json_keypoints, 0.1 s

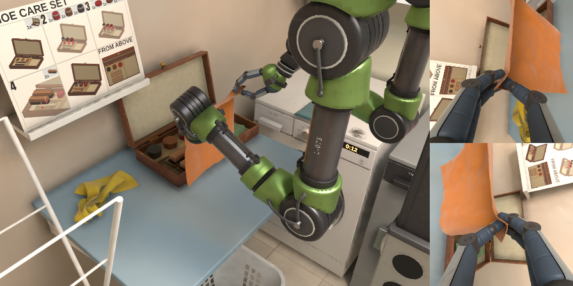R 532 -119 1182, 75 55 -38, 46 -1 89, 0, tips 0 -2 144, 12 2 147, -12 5 147. L 531 111 1182, 75 -55 -38, -45 0 -89, 0, tips 0 6 145, 12 -3 147, -12 -1 147. Base. Camera -179 808 1815, 53 -61 -59, -75 -66 -1
{"right": {"points": [442.3, -184.2, 1227.4, 527.3, -118.6, 1173.0, 536.5, -118.7, 1190.8], "thumb": [0.0, -2.3, 144.5], "index": [11.5, 2.2, 147.2], "middle": [-11.5, 5.1, 146.5]}, "left": {"points": [441.5, 176.3, 1226.8, 526.7, 110.6, 1172.7, 535.7, 110.7, 1190.5], "thumb": [0.0, 6.3, 144.9], "index": [11.5, -2.6, 147.4], "middle": [-11.5, -1.3, 146.9]}, "base": [0.0, 0.0, 0.000]}

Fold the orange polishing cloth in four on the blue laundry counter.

{"right": {"points": [447.8, -185.0, 1216.6, 532.8, -119.2, 1162.2, 541.9, -119.3, 1180.0], "thumb": [0.0, 26.2, 124.2], "index": [11.5, -23.6, 131.4], "middle": [-11.5, -18.3, 133.2]}, "left": {"points": [447.0, 176.8, 1216.0, 532.1, 111.1, 1161.7, 541.3, 111.1, 1180.0], "thumb": [0.0, -23.6, 125.4], "index": [11.5, 23.2, 131.8], "middle": [-11.5, 24.2, 131.8]}}
